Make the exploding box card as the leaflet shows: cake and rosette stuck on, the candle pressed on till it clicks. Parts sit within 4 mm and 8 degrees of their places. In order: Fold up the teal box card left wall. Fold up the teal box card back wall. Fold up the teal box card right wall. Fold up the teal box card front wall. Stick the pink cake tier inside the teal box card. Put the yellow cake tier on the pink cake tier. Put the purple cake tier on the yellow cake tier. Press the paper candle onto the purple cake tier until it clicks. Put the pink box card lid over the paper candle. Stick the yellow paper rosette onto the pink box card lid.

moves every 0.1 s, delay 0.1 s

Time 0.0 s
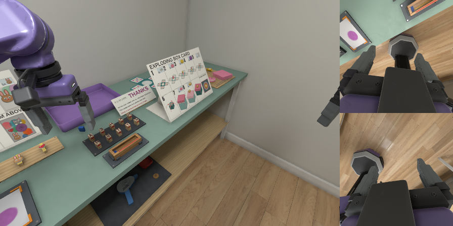C537 R627577341500600500599500515094e568517281 L438567322500600500599500515094e395528252

hold
R500498500 L500498500
R500493500e500493500 L500493500e500493500
R500485500e500485500 L500485500e500485500
R500477500e500478500 L500477500e500478500
R500471499e501475499 L500471499e502474499
R500471499e501475499 L500471500e502473499
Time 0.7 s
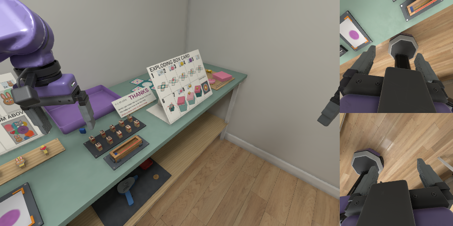C537 R627577341500600500599500515094e568517281 L438567322500600500599500515094e395528252

R500473500e500475499 L500473500e501475500
R500476500e500476500 L500476500e500476500
R500477500e500476500 L500477500e499477500
R500476500e500476500 L500476500e500476500
R500476500e500476500 L500476499e500476500
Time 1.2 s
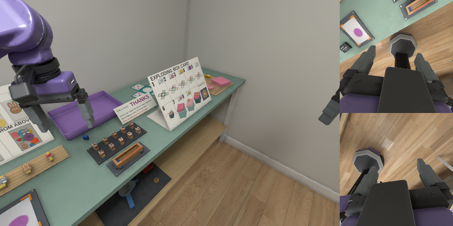C537 R627576341500600500599500515094e569516280 L438566322500600500599500515094e395526251

R500476500e500476500 L500476499e500476500
R500476500e500476500 L500476500e500476500
R500477500e500476500 L500477500e500476500
R500479500e499476501 L500479500e499477500
R500484500e499478502 L500484500e497480501
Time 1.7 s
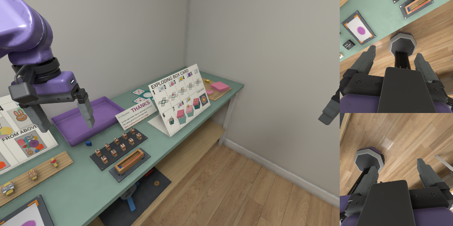C537 R627576341500600500599500515094e569516281 L438566322500600500599500515094e395526251

R500491500 L500491500
hold
hold
hold
hold
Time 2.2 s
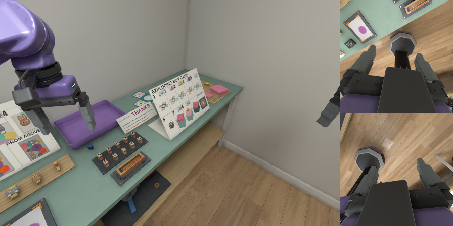C537 R627577341500600500599500515094e569517281 L438567322500600500599500515094e395528252

hold
hold
L501502500499502500500
L502505501498506500500e505496501
L504509503497511499500e509493502
L506513504496515499500e513490502
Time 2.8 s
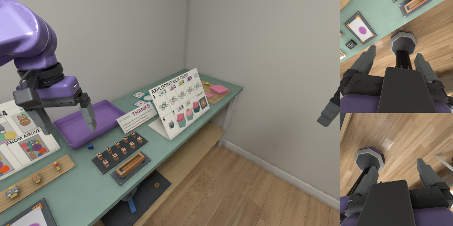C537 R627577341500600500599500515094e569517281 L439569322500600498599500511094e395528252

L506516506496519498500e517489503
L505518507496522497500e520488503
L502519509496524497500e522487503
L499518511498525497500e525486503
L495517513500525497500e526486502
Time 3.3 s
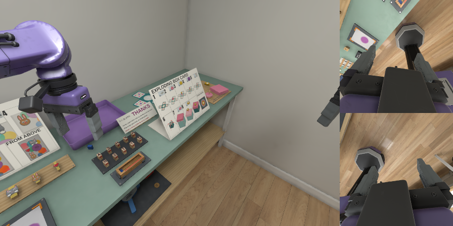C537 R627577341500600500599500515094e568517281 L441577325502600491597496478094e403523254

L491514515502524497500e526487500
L488511516504523498500e526488500
L485507516505521500500e525489499
L484504514506519501500e522491498
L484501513505516501500e519493498
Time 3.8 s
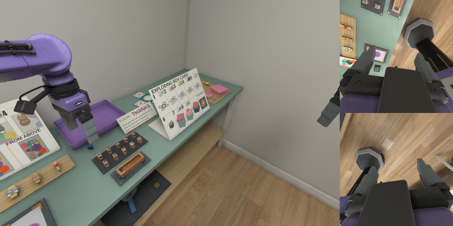C537 R627577341500600500599500515094e568517281 L435583333502600495581496441094e417516254

L487499510505513501500e515494498
L490499508504509501500e511496498
L494499504502505501500e507497499
L497500502501502501500
hold
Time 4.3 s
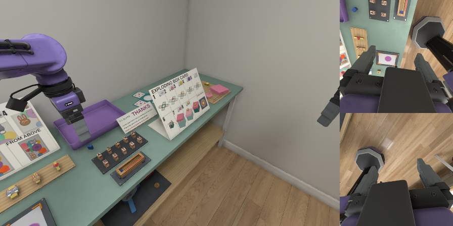C537 R627577341500600500599500515094e568517281 L431582336500600500572500431094e422515254

hold
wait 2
R498502501
R492508504499499500500
R483517509499497500500e496501501
R471528514498494500500e495500501
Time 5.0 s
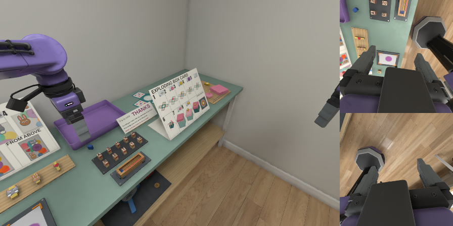C537 R626579342500600499599500516094e568518282 L431582336500600500572500431094e422515254

R458539517497491500500e493500501
R445549517496488500500e490501502
R432556515496485499500e487501502
R421560511496481498500e485501502
R411562504497477498500e484500502
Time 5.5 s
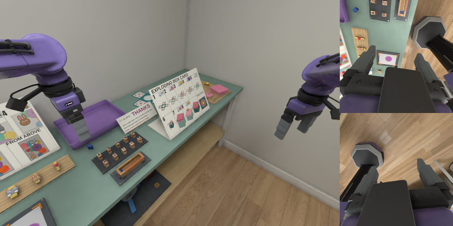C537 R602600349502600494594501533094e564518282 L431582336500600500572500431094e422515254

R404562495498473498500e483500501
R401559484500471499500e483500500
R400555474501469500500e483500498
R403549465502468502500e484500498 L500499499
R410541458502468503500e485500497
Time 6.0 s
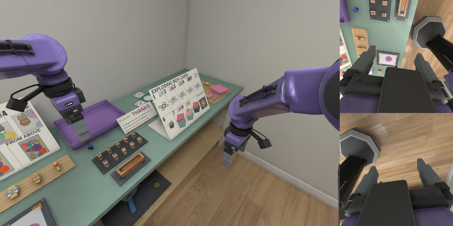C537 R558628343508600494570499571094e556518283 L431582336500600500572500431094e422515254

R420534454502470505500e488500497
R432527453502473506500e490500497
R445520457501477506500e493500498
R459514464501482505500e495500498
R473509475500488504500e498500499
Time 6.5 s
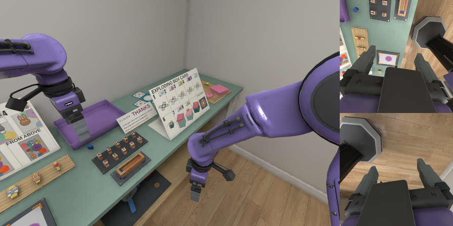C537 R523643321502600500531499595094e548519282 L431582336500600500572500431094e422515254

R486504486500494503500
R495501495
hold
R500500500500500500500
hold
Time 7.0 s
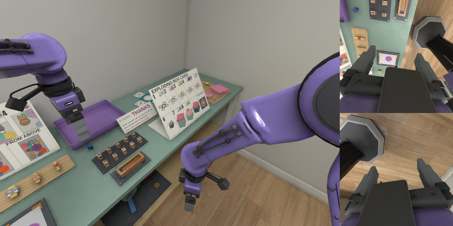C537 R519644318500600500526500597094e547519281 L431582336500600500572500431094e422515254

hold
B500500498
B500500490
B500500478
R502500500 B500500467
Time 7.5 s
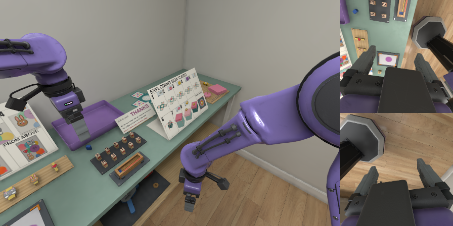C537 R520644318500600500525500597094e547519282 L431582336500600500572500431094e422515253

L502500501 B500500457
B500500448
L502500500 B500500440
B500500433
R501500500 B500500427
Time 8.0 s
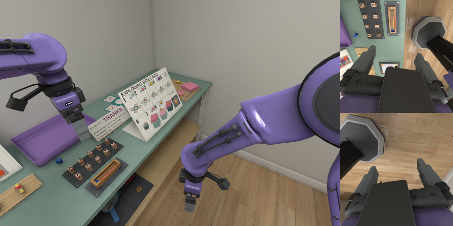C537 R520644318500600500525500597094e548518281 L431582336500600500572500431094e422515254

B500500423
L501500500 B500500421
B500500421
B500500422
L500499500 B500500424
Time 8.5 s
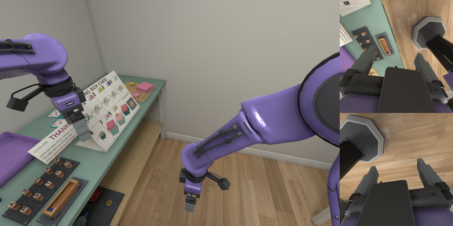C537 R520644318500600500525500597094e548518281 L431582336500600500572500431094e422515254

B500500428
B500500434
B500500442
L499500499 B500500450
B500500459
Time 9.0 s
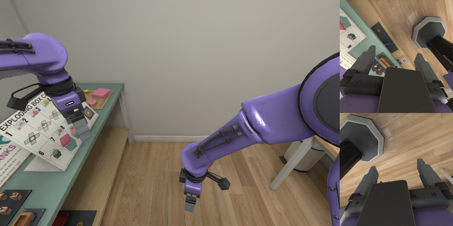C537 R520644318500600500525500597094e546518282 L431582336500600500572500431094e421515252

R499499500 B500500470
L499500499 B500500481
L498500499 B500500492
R498500500 B502500498
B507500501
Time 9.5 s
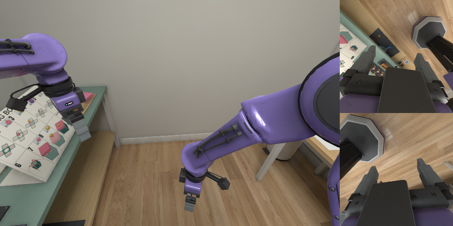C537 R520644318500600500526500597094e547518281 L431582336500600500572500431094e422515254

B513500501
B519500500
B524500500
B529500500
B534500500
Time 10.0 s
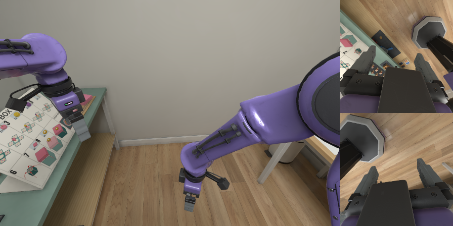C537 R519644318500600500526500597094e547519280 L431582336500600500572500431094e422515252

R500500500 B539500500
B544500500
B548500500
B552500500
B557500501
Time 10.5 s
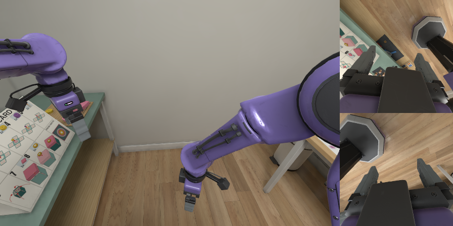C537 R520644318500600500526500597094e548519279 L431582336500600500572500431094e422515251

B560500501
B563500500
B566500500
B569500500
B570500500
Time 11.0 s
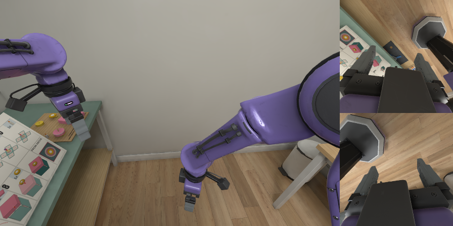C537 R520644318500600500526500597094e548519278 L431582336500600500572500431094e423515250

B572500500
B573500500
B574500500
B575500500
B575500500
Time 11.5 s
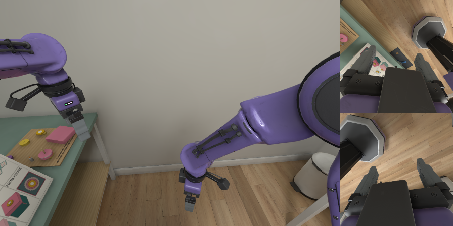C537 R520644318500600500526500597094e548519277 L431582336500600500572500431094e423515250

B574500500
B573500500
B572500500
B570500500
B568500500
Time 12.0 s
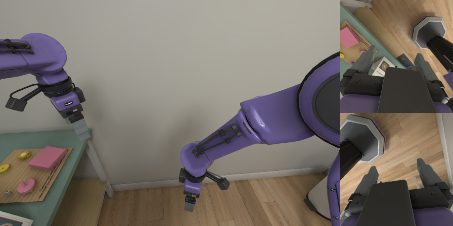C537 R520644318500600500526500597094e548519277 L431582336500600500572500431094e423515250

B566500500
B563500500
B559500500
B556500500
B552500501
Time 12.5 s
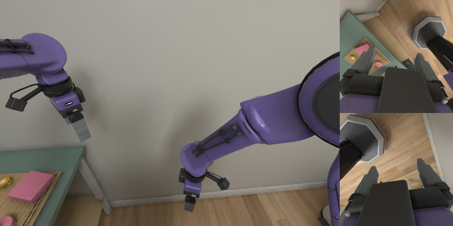C537 R520644317500600500526500597094e548518278 L431582336500600500572500431094e423515250

B548500501
B543500500
B539500500
B534500500
B529500500
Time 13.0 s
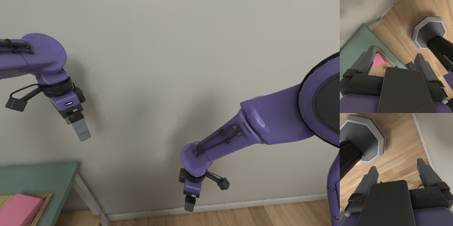C537 R520644318500600500526500597094e548519279 L431582336500600500572500431094e422515251

B523500500
B518500500
B512500500
B507500500
B502500501
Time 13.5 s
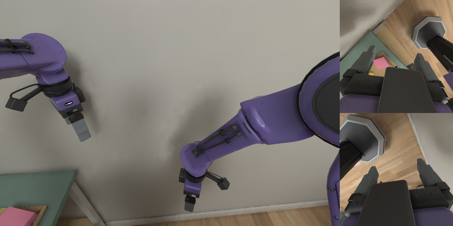C537 R520644317500600500526500597094e548518280 L431582336500600500572500431094e422515253

B500500506
B499500515
B500500524
L498500500 B500500532
B500500540
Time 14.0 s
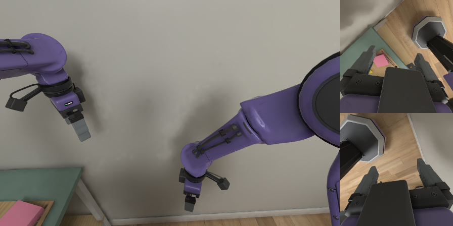C537 R519644318500600500525500597094e547519281 L431582336500600500572500431094e422515254

R499500500 L499500499 B500500547
B500500553
L499500499 B500500559
R499500500 B500500565
B500500571
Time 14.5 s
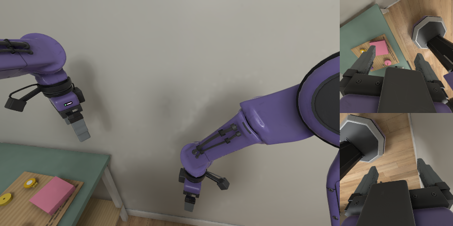C537 R519644318500600500526500597094e549519280 L430582336500600500572500431094e423515255

R499500500500499500500 L499500499 B500500575
B500500578
B500500580
B500500582
B500500583
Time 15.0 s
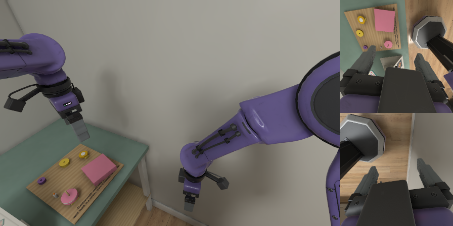C537 R519644318500600500525500597094e547519281 L430582336500600500572500431094e422515253

B500500583
B500500582
B500500581
B500500578
B500500575
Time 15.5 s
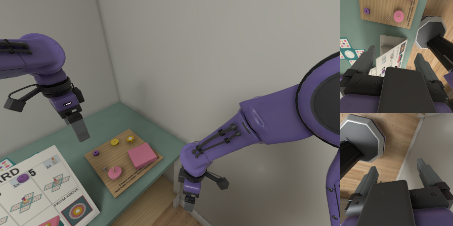C537 R519644318500600500525500597094e547519281 L430582336500600500572500431094e422515253

B500500571
B500500566
B500500560
B500500554
B500500547
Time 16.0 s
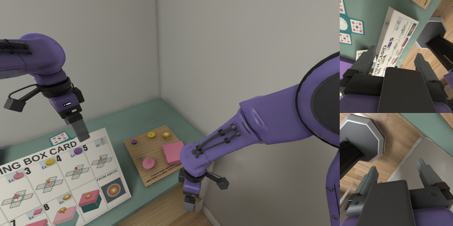C537 R519644318500600500525500597094e549519280 L430582336500600500572500431094e423515255

B500500540
R501500500 L501500501 B500500532
L502500501 B500500524
B500500516
R502500500500501500500 B500500508
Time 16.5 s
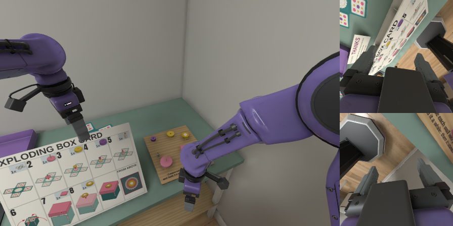C537 R519644318500600500525500597094e548519281 L431582336500600500572500431094e422515254

hold
hold
hold
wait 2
R500502500 L500502500
R500506500e500506500 L500506500e500506500
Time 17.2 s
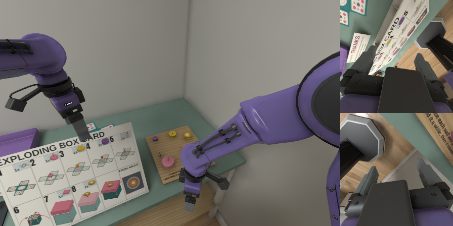C537 R520644318500600500526500597094e547519281 L431582336500600500572500431094e422515254

R500508500e500509500 L500508500e500509500
R500506500 L500506500
hold
hold
hold
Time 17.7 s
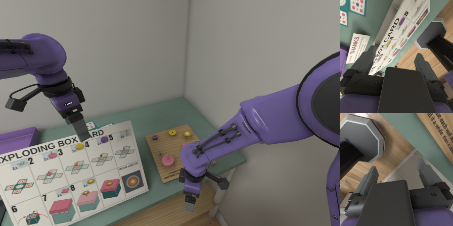C537 R520644318500600500526500597094e547519281 L431582336500600500572500431094e422515254

B508500501
B522500500
B537500500
B548500500
B552500500
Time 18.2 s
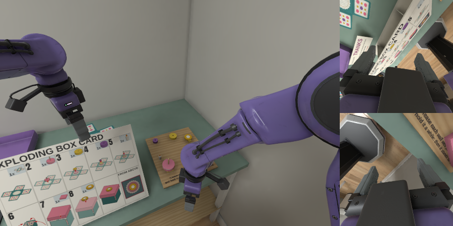C537 R519644319500600501525499597094e547519283 L431582337500600501572501431094e422515256

B549500499
B540500499
B525500500
B510500500
hold
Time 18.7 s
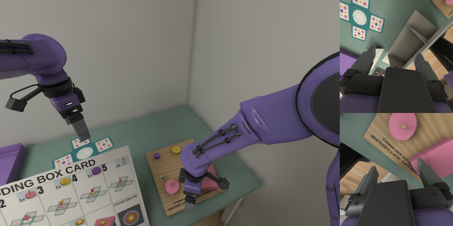C538 R520644317500600499526500597094e548519280 L431583336500600499572499431094e422514252

hold
hold
hold
hold
hold
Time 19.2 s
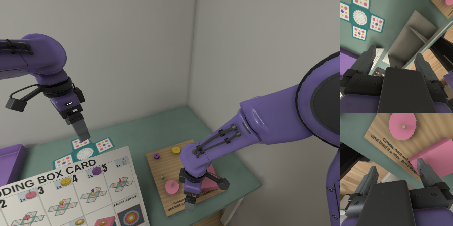C537 R520644318500600500526500597094e547519281 L431582336500600500572500431094e422515253

hold
L494508505501498499476
L487519514502496498500
L478532524503493497500
L472540530504491497500
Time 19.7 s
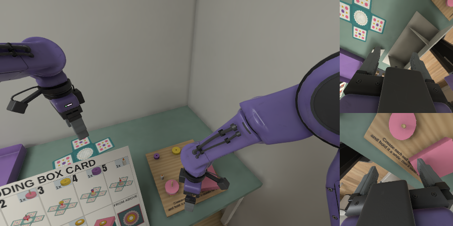C537 R519644318500600500525500597094e547519282 L429585338501600501574500432070e420516256

L468544533505490497500
L467545534505489497500
L467546534505489497500
L467546535506489497500
L467546535506489497500
